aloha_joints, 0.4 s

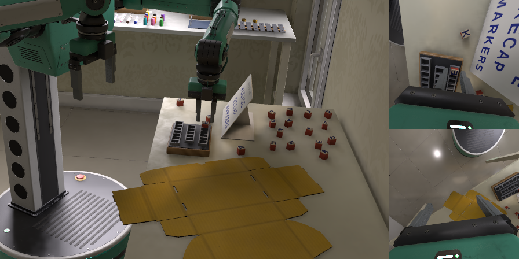R joints 127 69 -109 119 -71 98 -131, 459 -352 274, 0 0 -100, 0 100 0, 110. L joints 88 22 -96 96 87 -83 8, 570 33 63, 0 0 -100, 91 40 0, 31. Torso joints 534. Base. Camera 1163 -1231 754, -39 79 -47, 88 47 6
[1.534, 0.384, -1.681, 1.677, 1.521, -1.454, 0.144, 0.28, 2.221, 1.201, -1.898, 2.079, -1.235, 1.707, -2.279, 1.00, 0.534, 0.000, 0.000, 0.000]

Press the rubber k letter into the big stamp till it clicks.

[1.579, 0.438, -1.668, 1.731, 1.564, -1.476, -0.557, 0.28, 2.220, 1.201, -1.899, 2.080, -1.236, 1.706, -2.278, 1.00, 0.535, 0.000, 0.000, 0.000]
